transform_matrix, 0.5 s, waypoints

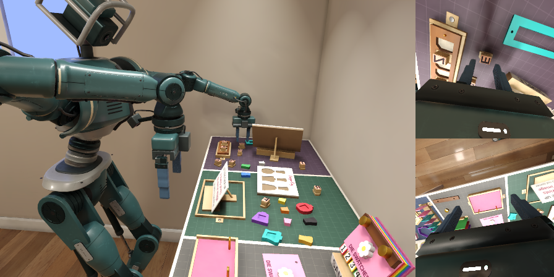R 376 -339 1051, 0 0 -100, 0 100 0, 110. L 551 486 853, -1 2 -100, 99 14 -1, 41. Base. Camera 523 -904 1364, -10 93 -34, 99 11 0
right matrix: -1.000 0.001 0.000 0.376 0.001 1.000 0.000 -0.339 0.000 0.000 -1.000 1.051; gripper: 0.110
left matrix: -0.142 0.990 -0.013 0.551 0.990 0.142 0.015 0.486 0.017 -0.010 -1.000 0.853; gripper: 0.041
base: 0.000 0.000 0.000

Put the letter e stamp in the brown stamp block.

left matrix: -0.134 0.991 -0.013 0.549 0.991 0.134 0.016 0.493 0.017 -0.011 -1.000 0.835
